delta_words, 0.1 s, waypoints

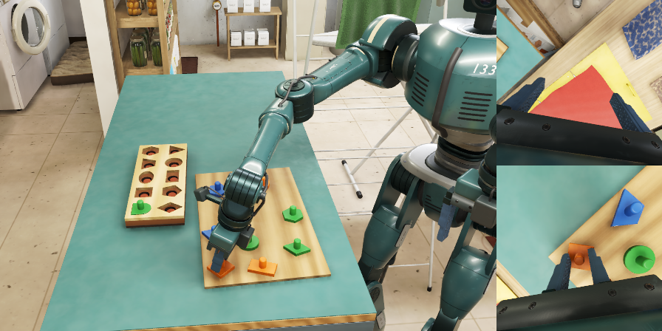R -59 720 769, -24 96 11, 37 -1 93, 30. L 360 516 570, 0 100 0, 69 0 -73, 110. Base. Camera 755, 0 53 85, 100 0 0

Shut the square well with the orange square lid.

R up 1 tipaway 0 close 18 B500500500
